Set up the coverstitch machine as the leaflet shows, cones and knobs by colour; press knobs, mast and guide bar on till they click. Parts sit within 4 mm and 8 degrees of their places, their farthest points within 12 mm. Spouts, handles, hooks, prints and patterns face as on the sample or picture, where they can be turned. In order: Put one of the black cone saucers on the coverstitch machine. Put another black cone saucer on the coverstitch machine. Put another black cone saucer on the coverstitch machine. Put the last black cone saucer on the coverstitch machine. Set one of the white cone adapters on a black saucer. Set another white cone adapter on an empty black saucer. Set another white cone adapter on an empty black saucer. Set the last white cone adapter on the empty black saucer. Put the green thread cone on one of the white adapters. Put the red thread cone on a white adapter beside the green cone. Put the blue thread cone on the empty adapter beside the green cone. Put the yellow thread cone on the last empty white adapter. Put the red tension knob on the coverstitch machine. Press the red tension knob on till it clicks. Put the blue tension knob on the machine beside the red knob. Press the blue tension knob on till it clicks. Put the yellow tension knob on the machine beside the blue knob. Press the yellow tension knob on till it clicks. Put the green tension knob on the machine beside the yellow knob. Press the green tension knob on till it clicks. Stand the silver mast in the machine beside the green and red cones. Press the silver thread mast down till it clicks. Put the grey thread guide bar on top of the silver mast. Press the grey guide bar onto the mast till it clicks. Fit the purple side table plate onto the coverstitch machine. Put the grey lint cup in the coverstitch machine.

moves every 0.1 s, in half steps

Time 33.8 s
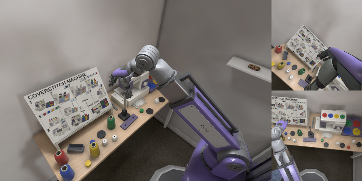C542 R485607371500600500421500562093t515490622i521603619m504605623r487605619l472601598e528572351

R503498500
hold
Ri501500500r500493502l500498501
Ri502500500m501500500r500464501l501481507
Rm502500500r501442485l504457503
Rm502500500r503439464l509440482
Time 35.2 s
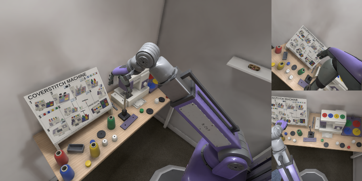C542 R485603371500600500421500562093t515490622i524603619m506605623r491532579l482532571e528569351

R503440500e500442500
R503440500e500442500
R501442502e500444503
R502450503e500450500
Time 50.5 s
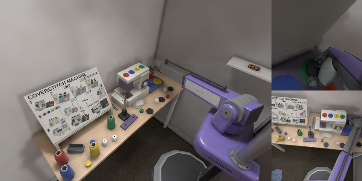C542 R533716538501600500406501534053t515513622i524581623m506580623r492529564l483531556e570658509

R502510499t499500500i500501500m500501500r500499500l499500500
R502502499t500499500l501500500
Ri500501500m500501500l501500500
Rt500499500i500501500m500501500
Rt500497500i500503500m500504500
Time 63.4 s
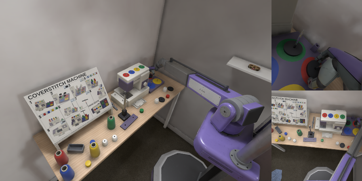C542 R551716557500600500419500558061t515508622i524585623m506584623r493529566l483531557e583660520

Rm500510499r499501505l499500509
R500494500t500497500m500505500l500500505
R500472500m500499500r500501503l500501505
R502448499i500502499m500499500r499502507l500502507
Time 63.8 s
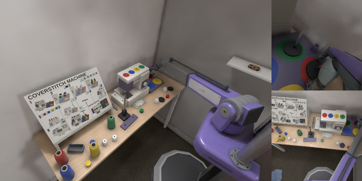C542 R551715557500600500419500558074t515502622i524590623m506593623r492530572l482531564e583659520

R503424498t500501500m500499500
R509414495r500501503l500501504
R528412496501502502500r500500501
R547422491
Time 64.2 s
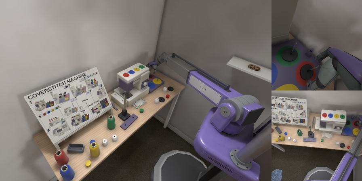C542 R553700556500600500419500558073t515503622i524591622m506592623r491532578l482532570e585646519

R561442487500502503500
R571464477498502501500
R582488466
R593508453500502500500
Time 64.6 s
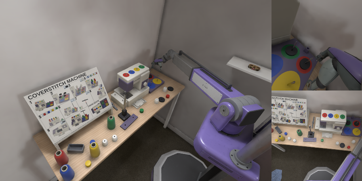C542 R566692552499600500420499559073t515503622i524591622m506592623r491532579l482532570e597639514

R594524444
R592534436
R587540432499500498500
R582546426
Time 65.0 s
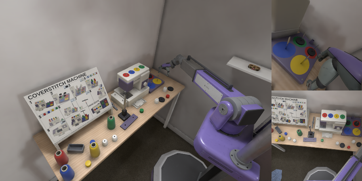C542 R584698541499600500420499560073t515503622i524591622m506592623r491532579l482532570e613644502

R575548424
R571550422499498498500
R563554422
R552556431498498497500
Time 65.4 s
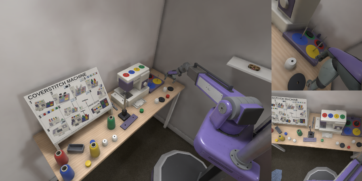C542 R598708526499600500420499559073t515503622i524591622m506592623r491532579l482532570e624652488

R537556450
R519546472
R509528488
hold
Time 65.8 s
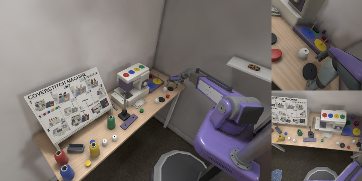C542 R603717519500600499419500559073t515503622i524591622m506592623r491532579l482532570e628659482

hold
hold
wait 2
R498500501
hold
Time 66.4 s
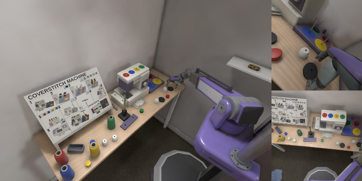C542 R603718519500600499419501559073t515503622i524591622m506592623r491532579l482532570e628659482

hold
hold
R502512499500498500500
R503526498
R503532500
